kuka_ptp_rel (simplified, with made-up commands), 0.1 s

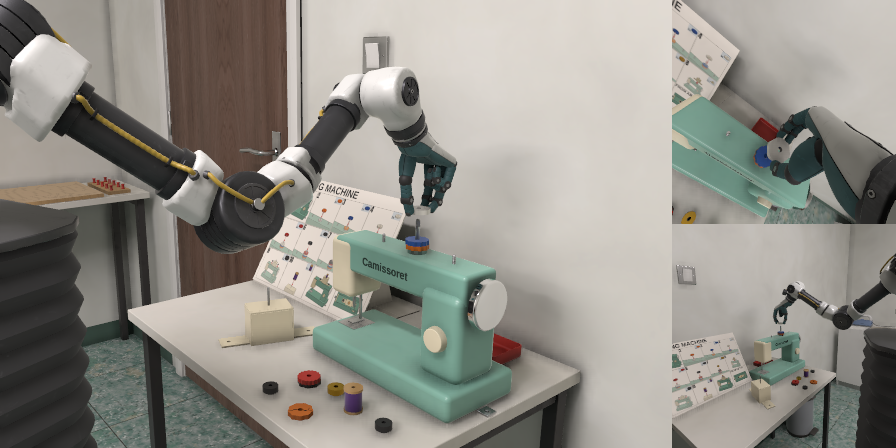R joints 39 30 84 22 -87 11, 582 -453 319, 1 3 -100, 96 -28 0, 34, tips 15 20 124, 24 70 126, 6 69 125, -10 43 56, -22 42 51. Torso joints 400. Base. Camera -429 -879 559, 84 49 -24, 51 -86 1

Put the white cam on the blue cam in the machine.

PTP_REL {A1 -0.02, A2 -0.04, A3 -0.15, A4 -0.03, A5 0.15, A6 -0.05}
GRIP(19.1)
